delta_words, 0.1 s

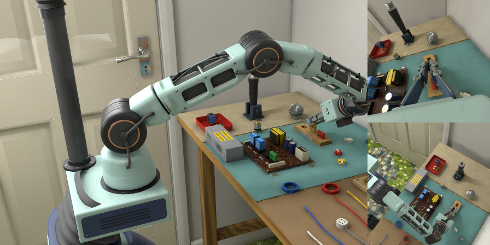R 386 594 1308, -27 57 77, 94 1 33, 8. Base. Camera 652, -3 40 92, 100 6 0

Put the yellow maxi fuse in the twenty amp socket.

R left 2 up 34 near 2 tipaway 0 close 8
